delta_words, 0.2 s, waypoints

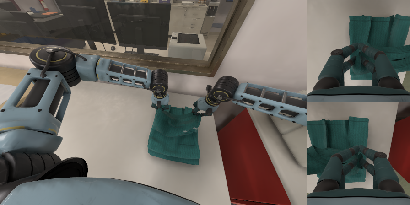R 244 455 316, 0 97 25, 98 5 -19, 0, tips 19 -3 130, 19 5 132, -19 8 130, -19 -8 130. L 41 455 354, 10 97 23, 98 -5 -20, 0, tips 19 3 131, 19 -5 132, -19 -9 130, -19 7 130. Base. Head 15 50. Camera 660, 0 77 64, 100 0 0

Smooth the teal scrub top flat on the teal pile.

R right 4 down 10 away 17 tipright 1t500531476i500454455m500458463r500541464 L right 6 down 8 away 18 tipaway 1 tipleft 1t500468476i500546455m500543463r500458462 B500500500 E499500
